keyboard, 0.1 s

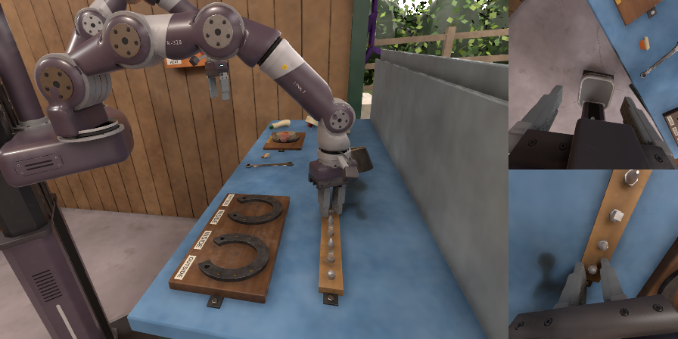R 154 361 553, -1 100 0, -96 -1 -28, 25. L -146 152 1068, 0 100 0, 52 0 -85, 94. Base. Camera 390, -3 40 91, 100 8 0

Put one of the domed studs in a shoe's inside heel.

R> x25
